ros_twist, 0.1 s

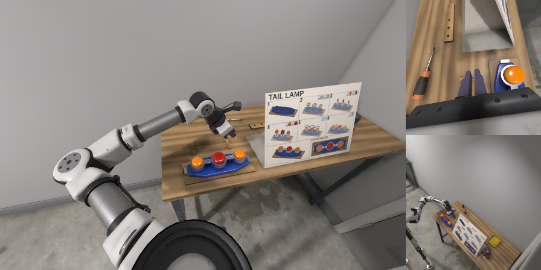R 662 -206 98, 13 -60 -79, -98 -20 -1, 8. Base. Camera 250 -13 534, 69 -11 -71, -16 -99 0

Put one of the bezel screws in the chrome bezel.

twist: {linear: {x: -0.159, y: 0.103, z: 0.031}, angular: {x: 0.01, y: 0.02, z: 0.08}}
gripper: {position: 0.000}
cmd_vel: {linear: {x: 0.000, y: 0.000}, angular: {z: 0.00}}
